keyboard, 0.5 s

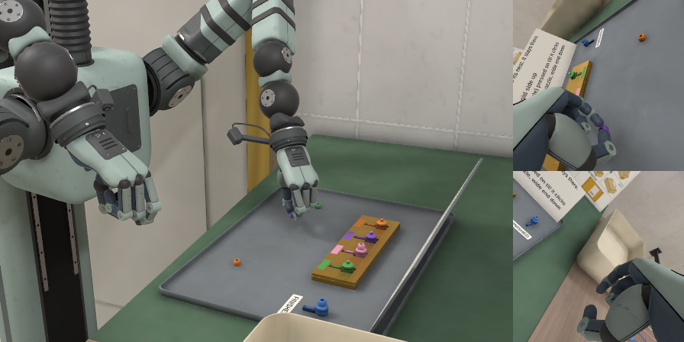R -157 374 788, 1 100 0, 83 -1 -55, 10, tips 14 23 90, 14 56 92, 6 36 62, -8 34 55. L 56 521 1119, 0 100 0, -35 0 94, 1, tips 14 -29 90, 15 -49 92, 5 -37 59, -8 -34 53. Base. Camera 549, 0 36 93, 100 1 0

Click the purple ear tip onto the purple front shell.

L> d85 r10 s50 q7 x1
